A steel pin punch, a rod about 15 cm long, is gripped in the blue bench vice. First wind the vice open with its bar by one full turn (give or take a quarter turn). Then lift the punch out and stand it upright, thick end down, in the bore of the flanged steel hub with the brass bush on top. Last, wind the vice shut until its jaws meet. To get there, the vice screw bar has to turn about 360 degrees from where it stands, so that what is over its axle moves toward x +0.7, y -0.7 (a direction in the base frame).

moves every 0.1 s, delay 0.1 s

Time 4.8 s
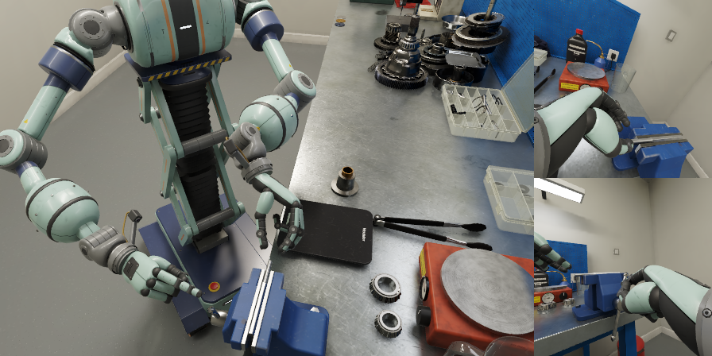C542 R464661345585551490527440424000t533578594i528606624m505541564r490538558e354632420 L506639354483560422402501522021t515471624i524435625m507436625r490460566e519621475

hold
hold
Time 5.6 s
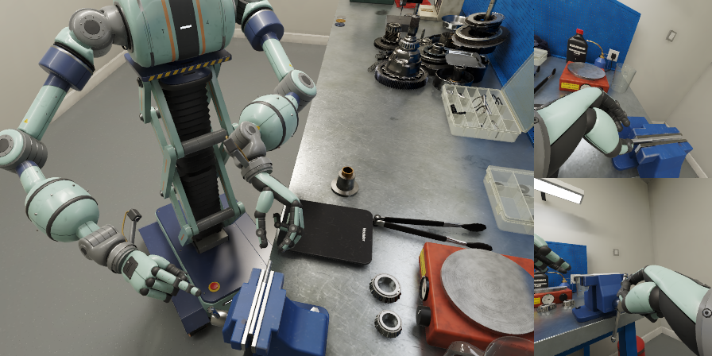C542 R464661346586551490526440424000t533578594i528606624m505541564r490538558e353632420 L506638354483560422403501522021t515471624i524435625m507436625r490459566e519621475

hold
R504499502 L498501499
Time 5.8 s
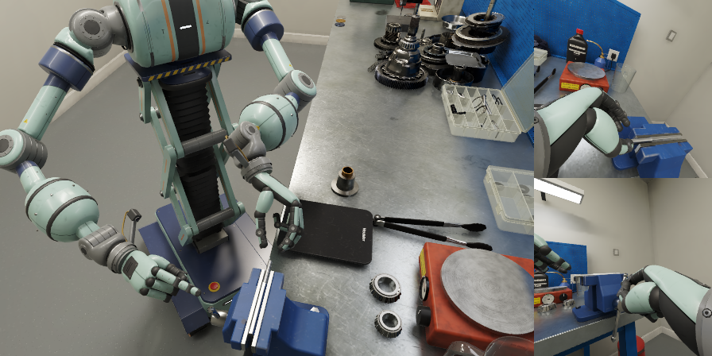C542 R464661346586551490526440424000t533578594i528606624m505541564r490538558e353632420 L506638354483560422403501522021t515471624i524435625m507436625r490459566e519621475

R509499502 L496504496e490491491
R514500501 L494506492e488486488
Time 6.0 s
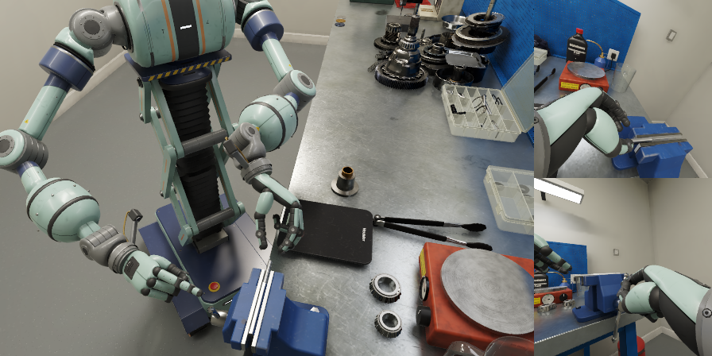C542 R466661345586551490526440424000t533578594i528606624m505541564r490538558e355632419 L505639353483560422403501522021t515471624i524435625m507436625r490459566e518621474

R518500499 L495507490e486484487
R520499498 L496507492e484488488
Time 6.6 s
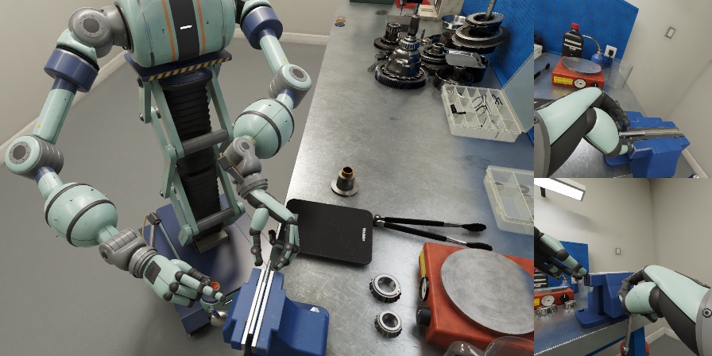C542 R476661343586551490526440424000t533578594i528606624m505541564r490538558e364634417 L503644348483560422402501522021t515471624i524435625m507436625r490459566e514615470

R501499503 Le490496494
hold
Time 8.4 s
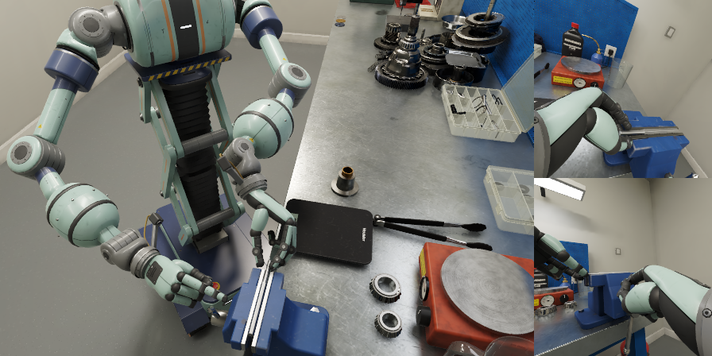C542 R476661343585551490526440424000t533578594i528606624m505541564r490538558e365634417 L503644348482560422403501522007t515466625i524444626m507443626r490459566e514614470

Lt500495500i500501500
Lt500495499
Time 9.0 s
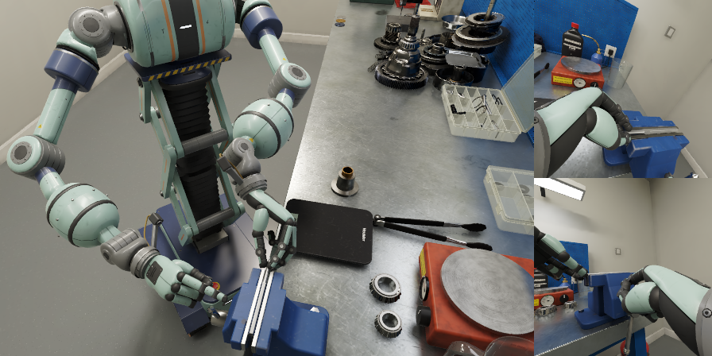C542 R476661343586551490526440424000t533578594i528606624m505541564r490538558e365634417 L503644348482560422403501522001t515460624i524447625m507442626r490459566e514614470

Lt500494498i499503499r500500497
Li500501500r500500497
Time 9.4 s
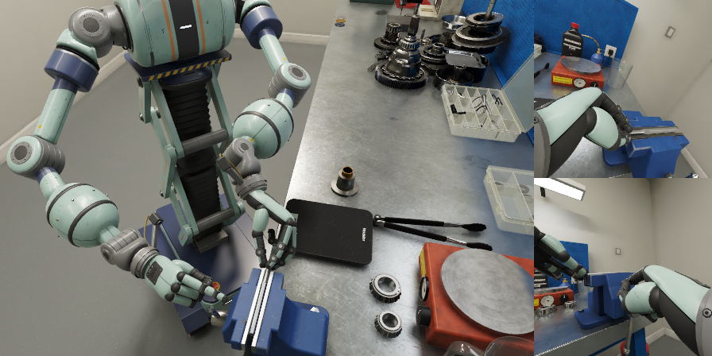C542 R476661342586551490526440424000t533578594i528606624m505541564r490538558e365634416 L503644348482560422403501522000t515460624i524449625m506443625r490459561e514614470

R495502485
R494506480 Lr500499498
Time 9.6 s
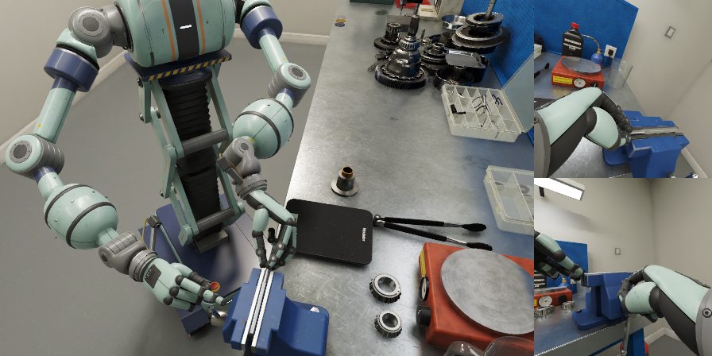C542 R475662339586551490526440424000t533578594i528606624m505541564r490538558e366631414 L503644348483560422403501522000t515460624i524449625m506443625r490459560e514614470

R493513478
R490523475i498505497
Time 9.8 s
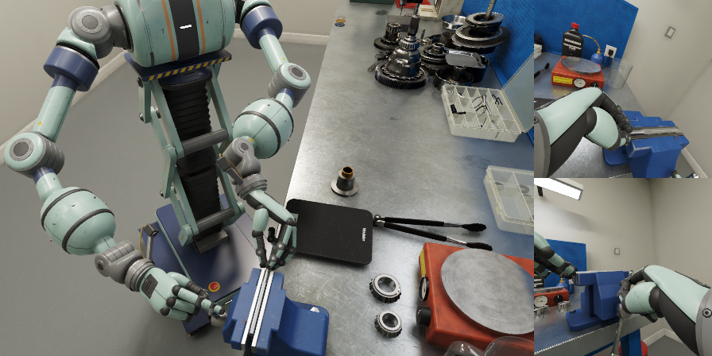C542 R475663334586550490526439425000t533578594i532605624m505541564r490538558e370628411 L503644348483560422403501522000t515460624i524449625m506442625r490459559e514614470

R491531480i498505497
R493536490i497504497
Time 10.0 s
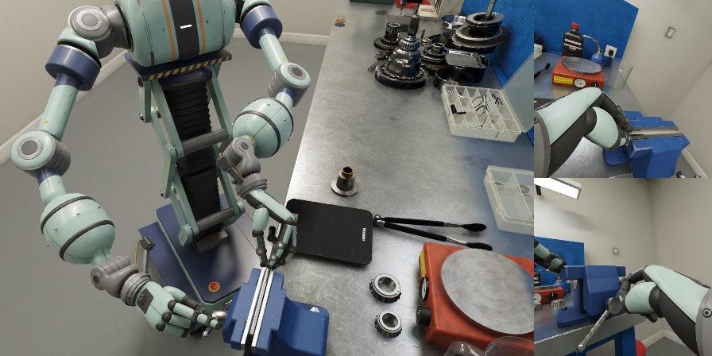C542 R473669329586550490526439425000t533578594i533608623m505541564r490538558e377627410 L503644348483560422403501522000t515459624i524449625m506443625r490458559e514614470

R496539500i497504497 Lt500497499i499502499m500503499
R499540513i496503497 Lt500498499
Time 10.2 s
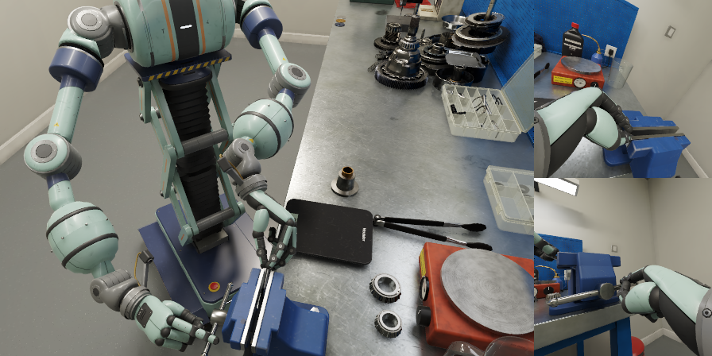C542 R472677327586550490526439425000t533578594i533611622m505541564r490538558e383630410 L503644348483560422403501522000t515459624i524449625m506443625r490458559e514614470

R502539525i495502497
R505531534i494499497 Li500501500m500502499r500500501
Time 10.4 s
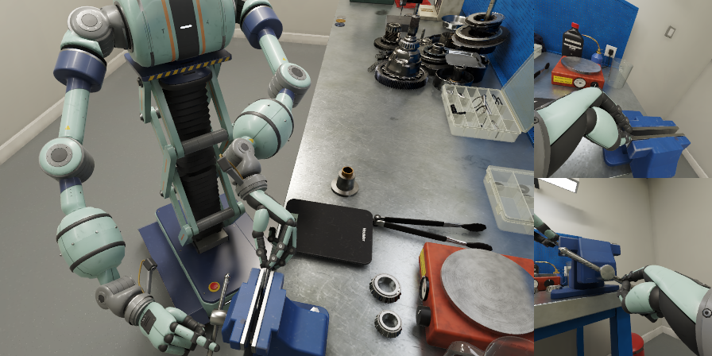C542 R473684331586550489526439425000t533578594i531618618m505541564r490538558e386634413 L503644348483560422403501522000t515460624i523449625m506443626r490458559e514614470

R506522540i495498498
R506511543i497494501
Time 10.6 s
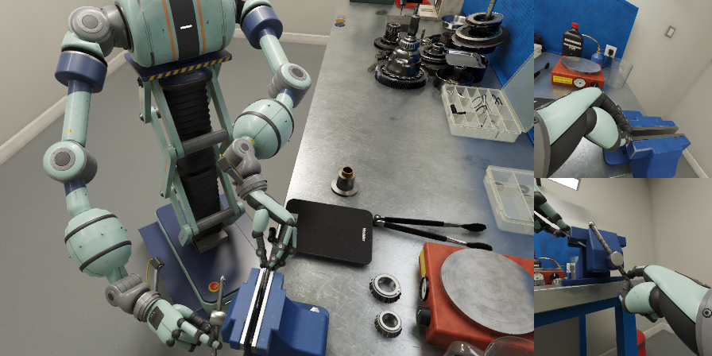C542 R475689337586550489526440424000t533578594i526622614m505541564r490538558e382637415 L503644347482560422403501522000t515460624i523449625m506443626r490458559e514614470

R507499544i499490503
R508486542i501491504 Lr500500501
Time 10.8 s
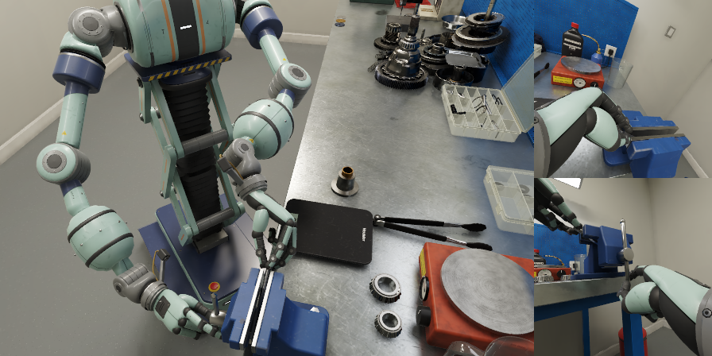C542 R476689345585551489526441424000t533578594i522620614m505541564r490538558e375640418 L503644347483560422403501522000t514460624i524450625m506443626r490458560e514614470

R508473538i504491505 Lt501496499
R507462530i505490506 Lt501495499m500503499r500500499
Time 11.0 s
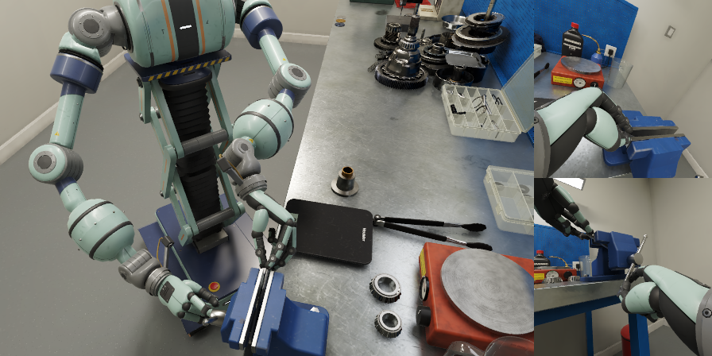C542 R477685352585551489526442423000t533578594i519615616m505541564r490538558e369643422 L503644347482560422403501522000t514460624i523450625m506443626r490458560e514614470

R505454517i508493504
R503452504i509495503
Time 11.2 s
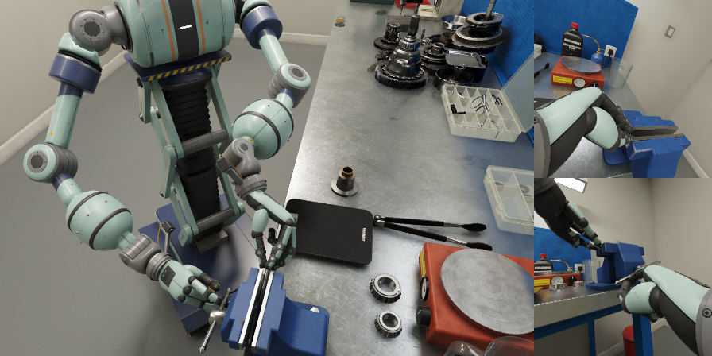C542 R477676354585552489526442423000t533578594i520606621m505541564r490538558e364645425 L503644348483560422403501522000t514460624i523450625m506442626r490458559e514614470

R500455490i509499502 Li499502499m500504498
R498462481i509501501
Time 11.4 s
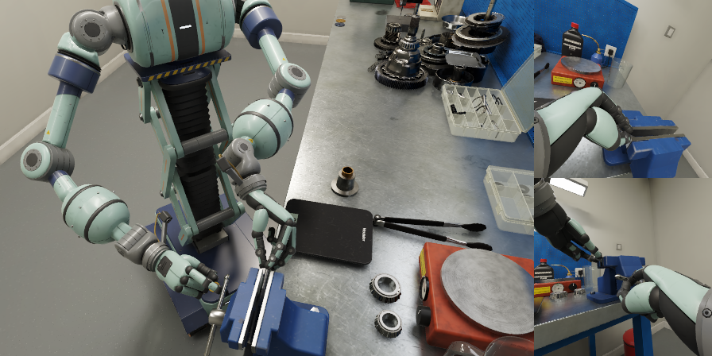C542 R476668352585551489526442423000t533578594i523598623m505541564r490538558e363643424 L503644348483560422403501522000t514460624i523450625m506442626r490458559e514614470

R497473477i509505500 Lt501497499i500501500m500503499
R496483478i508507499
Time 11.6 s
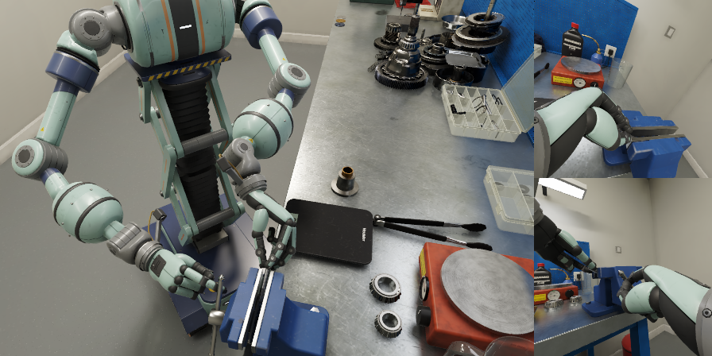C542 R475663347586551489526441424000t533578594i527596625m505541564r490538558e362636419 L503644348483560422403501522000t514460624i523450625m506443625r490458559e514614470

R497490483i507510498 Lr500500501
R498495490i505511497
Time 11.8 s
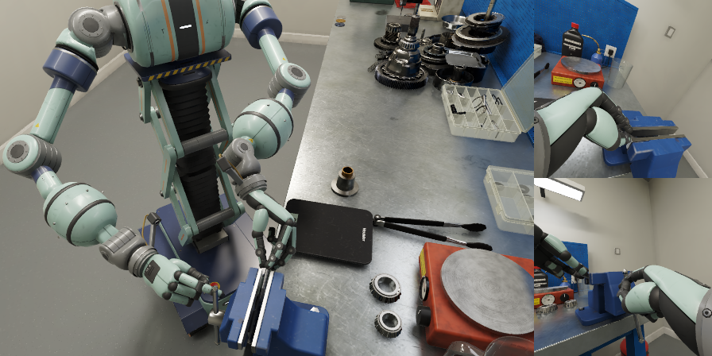C542 R474661342586550489526440424000t533578594i533600624m505541564r490538558e363631415 L503644348483560422403501522000t514460624i524450625m506443626r490458559e514614470

Ri504512496
Ri502509497
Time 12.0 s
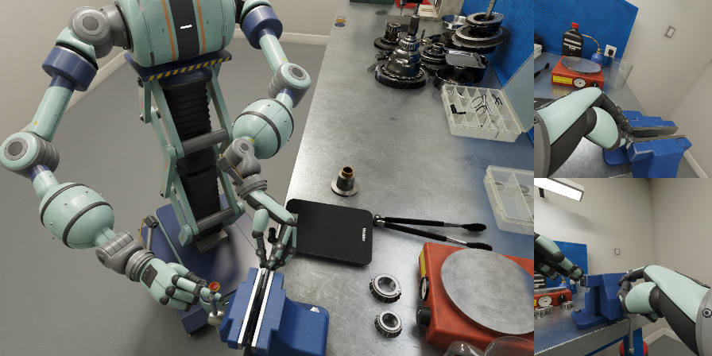C542 R474661341586551490526440424000t533578594i535606622m505541564r490538558e363630414 L503644348482560422403501522000t514460624i524450625m506443626r490458560e514614470

Ri500509497
Ri498506497
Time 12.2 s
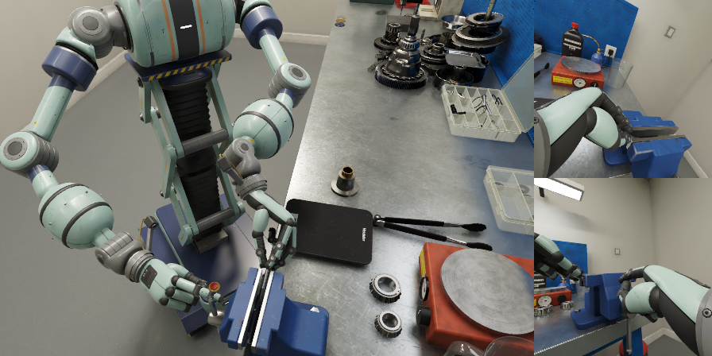C542 R474661341586551490526440424000t533578594i537611621m505541564r490538558e363630414 L503644348483560422403501522000t515460624i524450625m506443626r490458560e514614470

Ri497506498 L499498502501500499500
Ri496505498 L499495501502502497500
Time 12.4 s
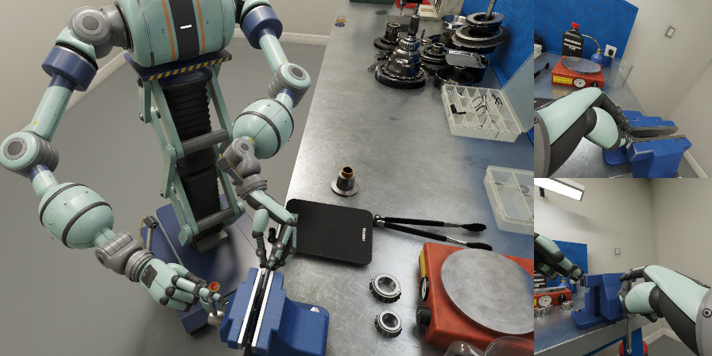C542 R474661341585551490526440424000t533578594i535613620m505541564r490538558e363630414 L503644348483561422403501522000t515460624i524450625m506443626r490458560e514614470

Ri496502499 L498492501504505494500e495486494
Ri496502499 L498489501506507492500e497478492
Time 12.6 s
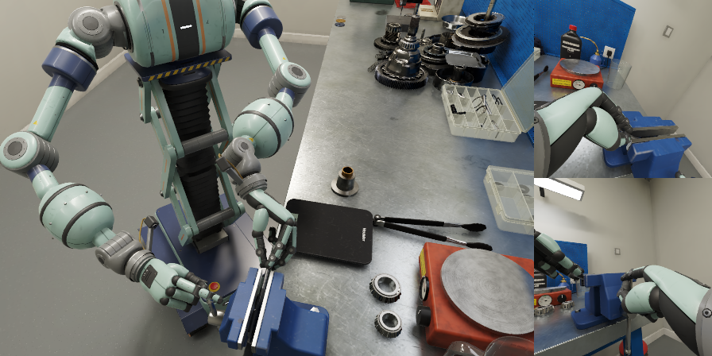C542 R474661341585551490527440424000t533578594i533615619m505541564r490538558e363630414 L503643347483563425404504526000t515460624i524450625m506443626r490458560e515612469

Ri496501500 L499487501508508490500e495475491
Ri495499500 L499486501508509489500e494476492
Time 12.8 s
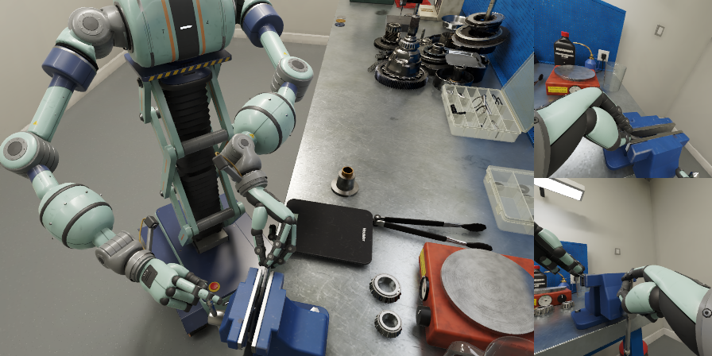C542 R474661341585551490527440424000t533578594i532616619m505541564r490538558e363630414 L503640347483569429406510532000t515460624i524450625m506443626r490458560e516606468

R499499503i494499501 L497486502508509489500
Ri495498501 L497486502508509489500
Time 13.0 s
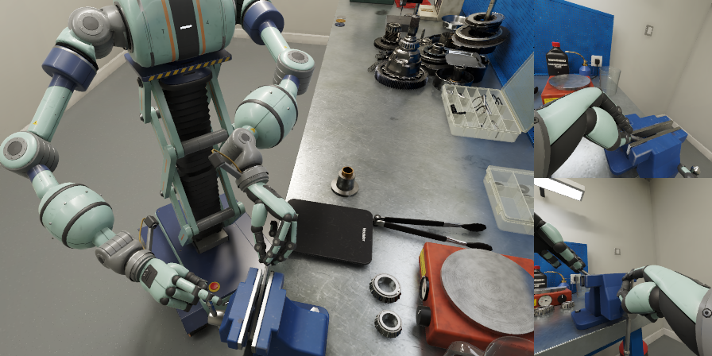C542 R474661341585551490527440424000t533578594i530614620m505541564r490538558e363630414 L503638347485574435409515539000t515460624i524450625m506443626r490458560e516602467

Ri496497501 L497486501509510490500
Ri497495501 L498486500509510491500
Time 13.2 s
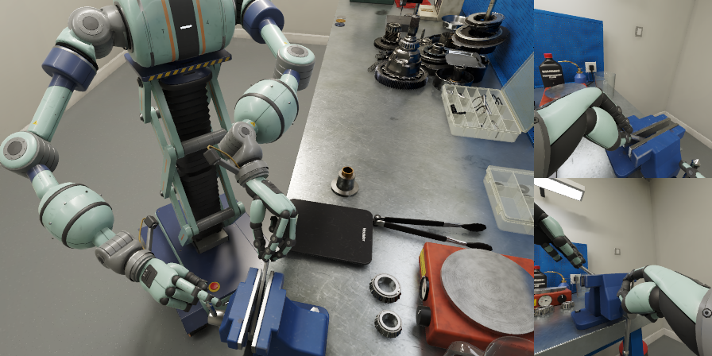C542 R474661341585551490527440424000t533578594i527613620m505541564r490538558e363630414 L502635347486579441413519546000t515460624i524450625m506443626r490458560e516599467

Ri498497501 L498486500509510491500
Ri499498501 L497486500509511492500
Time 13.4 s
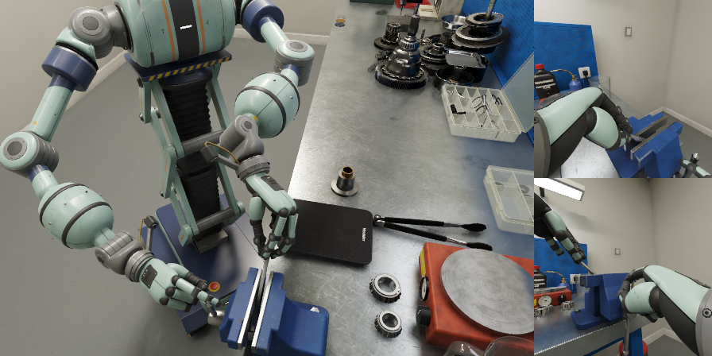C542 R474661341585551490526440424000t533578594i527610621m505541564r490538558e363630414 L502633346487584447419522554000t515460624i524450625m506443626r490458560e515595466

Ri500498501 L498485500509511492500
Ri500499500 L498485500509511492500
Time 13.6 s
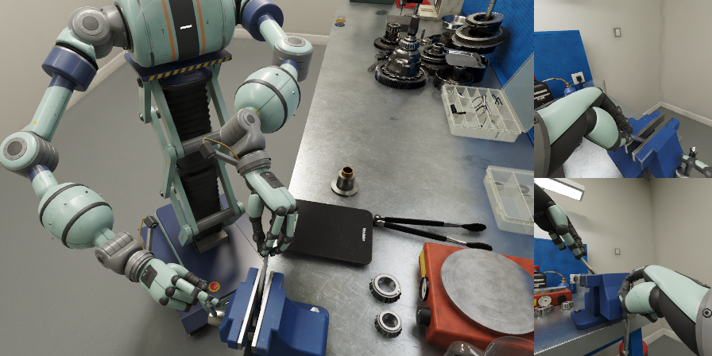C542 R474661341585551490526440424000t533578594i527609622m505541564r490538558e363630414 L502630346488588454425522562000t515460624i524450625m506443626r490458560e514592465

Ri501500500 L497485501510510492500
L498482503510510492500t499496499r500500501
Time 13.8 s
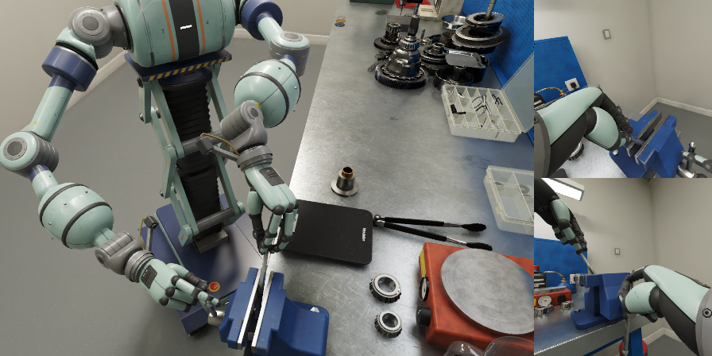C542 R474661341585551490526440424000t533578594i527608622m505541564r490538558e363630414 L502627345491592462431522569000t515460624i524450625m506443626r490458560e510589464

Ri501500500 L498478508510511493500
Ri501501500 L500473513511510494500
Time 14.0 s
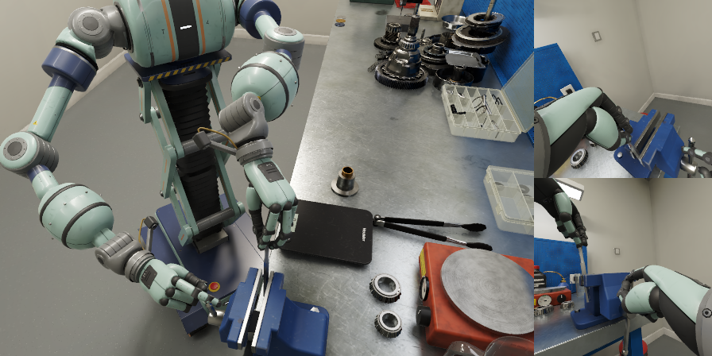C542 R474661341585551490526440424000t533578594i528609622m505541564r490538558e363630414 L502623346493595470438520576000t515460624i524450625m506443626r490458560e508586463

L502470518511509495500
L503472526511506496500
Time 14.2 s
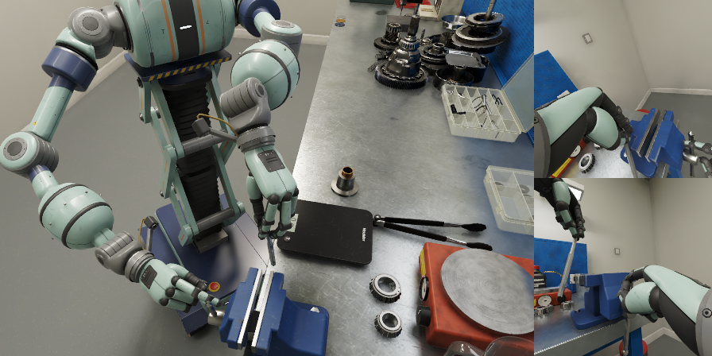C542 R474661341585551490526440424000t533578594i528609622m505541564r490538558e363630414 L502617348495598478444515581000t515460624i524450625m506443626r490458561e507581463

L505476532511502497500e504483503
L507478534510500498500e508479505
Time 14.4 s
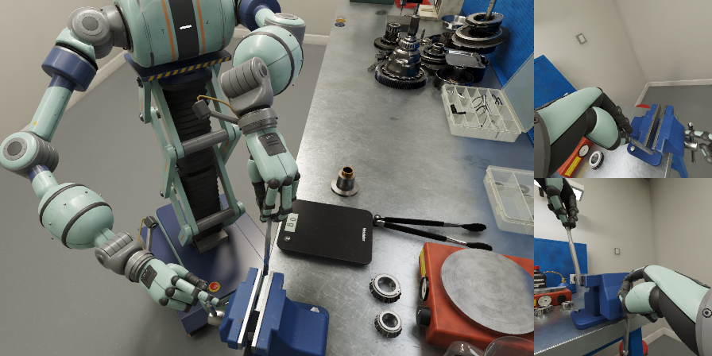C542 R474661341586551490526440424000t533578594i528610622m505541564r490538558e363630414 L504612355497599487446510584000t515460624i524450625m506443626r490458561e511577464

L506481531509500498500t499495498i499501499m500503498
L504486524507500498500i499502499m500504498r500500499
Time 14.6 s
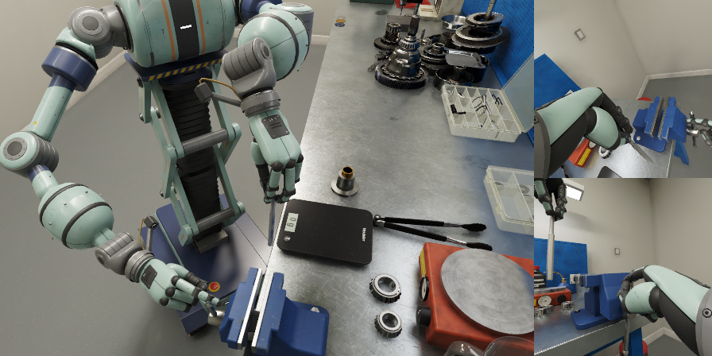C542 R474661341585551490526440424000t533578594i528610622m505541564r490538558e363630414 L505608361499600493446505584000t515460624i523450625m506443626r490458561e515572467

L501491515504500499500t500494498
Lr500500498
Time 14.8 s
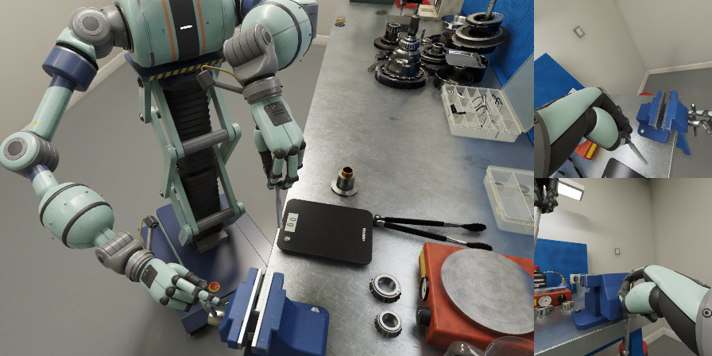C542 R474661341586551490526440424000t533578594i528610622m505541564r490538558e363630414 L506606364499600496446503584000t514460624i523450625m506443626r490458560e517571467

hold
hold
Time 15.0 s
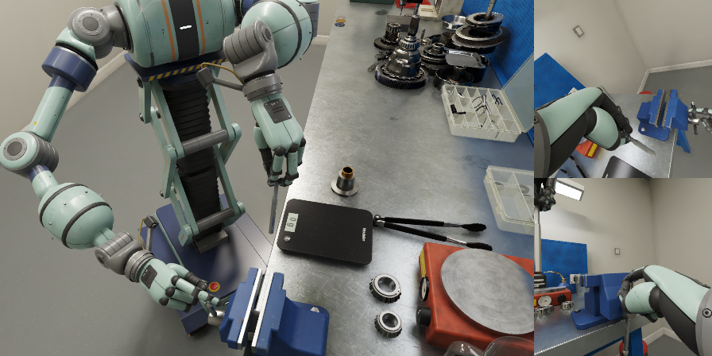C542 R474661341586551490526440424000t533578594i528610622m505541564r490538558e363630414 L506606364499600497446503584000t514460624i523450625m506443626r490458559e517571467

hold
R500498505 L505499512500498500500
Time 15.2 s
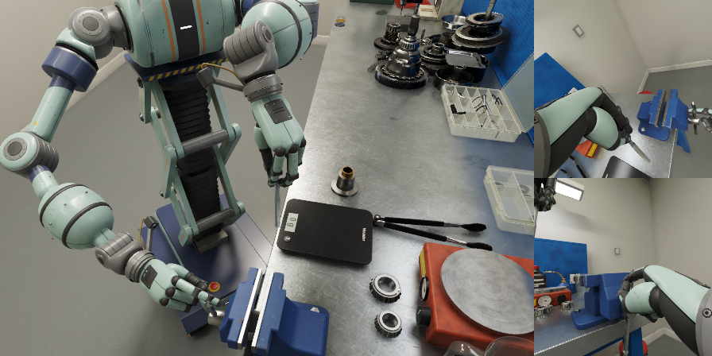C542 R474661341585551490526440424000t533578594i528610622m505541564r490538558e363630414 L506606364499600497446502584000t515460624i523450625m506443626r490458559e517571467

R500499507 L512499521500495500500
R502499512 L522499532500492499500
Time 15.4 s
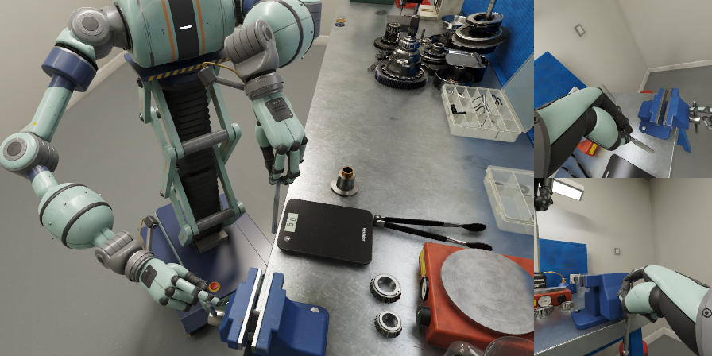C542 R474661341586551490526440424000t533578594i528610622m505541564r490538558e363630414 L508606368500600497443503582000t515460624i523450625m506443626r490458559e522571470

R504500516 L528499541499489499500
R504502518 L530499544499488499500e534501521
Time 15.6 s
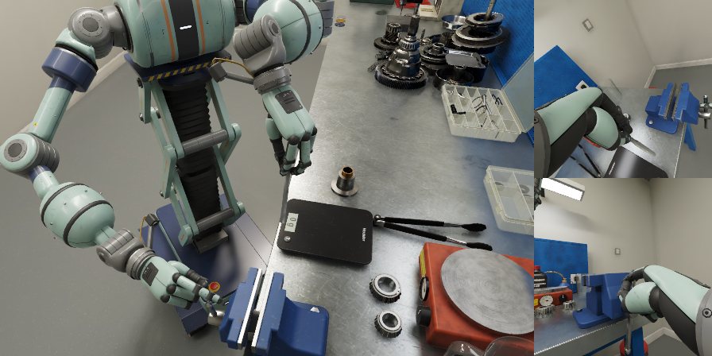C542 R475661344585551490526440424000t533578594i528610622m505541564r490538558e362633416 L515606376501600496437504578000t515460624i523450625m506443626r490458559e531571475

R504504520 L529499544500488498500e529499521
R503507521 L529499544500488498500e528501523
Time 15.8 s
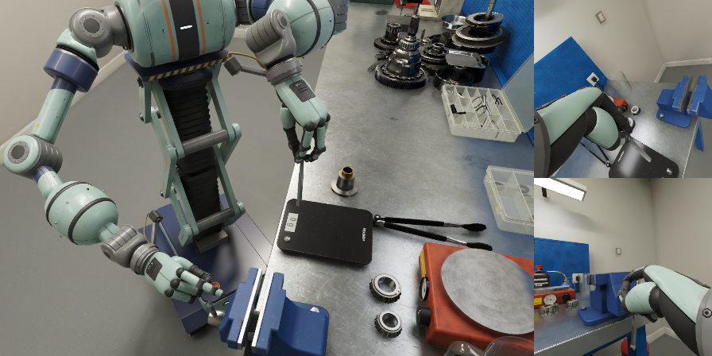C542 R476662347585551490526440424000t533578594i528610622m505541564r490538558e362636419 L521606385503600495430506572000t515460624i523450625m506443626r490458559e539570481

R504510521 L529502544500489499500e526504522
R504514520 L530505544501489500500
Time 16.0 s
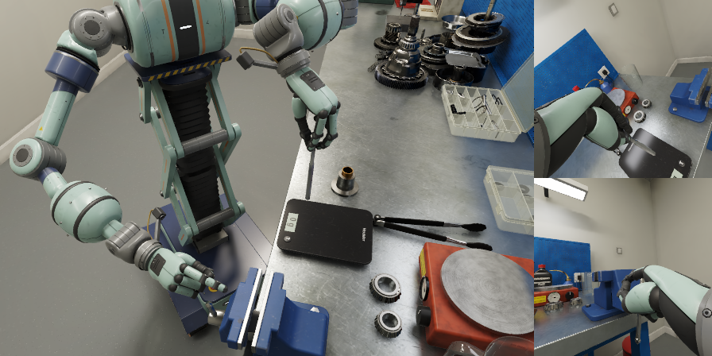C542 R476664351585551490526440424000t533578594i528610622m505541564r490538558e362641422 L527606394504600495425507565000t515460624i523450625m506443626r490458559e546570488

R504517518 L530508543501488500500
R502518514 L528511542501488500500
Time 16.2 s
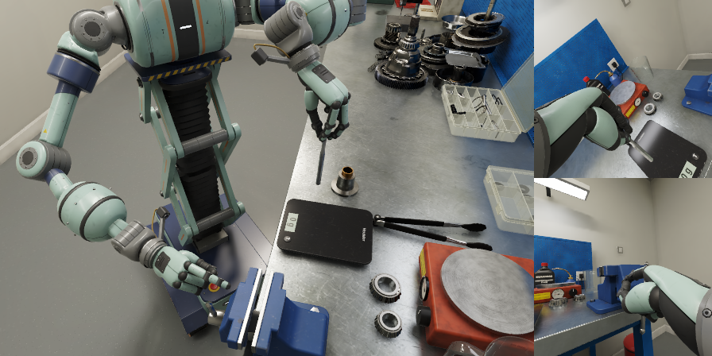C542 R477668354586551490526440424000t533578594i528610622m505541564r490538558e363644425 L534608403505600495419506559000t515460624i523450625m506443626r490458559e552571494

R501520511 L528513541501489500500
R501519507 L528514541501489500500e519510527
